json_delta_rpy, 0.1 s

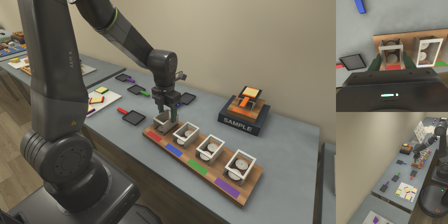R 424 -54 79, -1 0 -100, -11 -99 0, 58. Base. Camera 26 -385 512, 60 50 -62, 60 -80 -5

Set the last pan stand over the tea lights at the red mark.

{"arm": {"position": {"x": 0.3, "y": 0.0, "z": -2.5}, "grip": 0.47}}
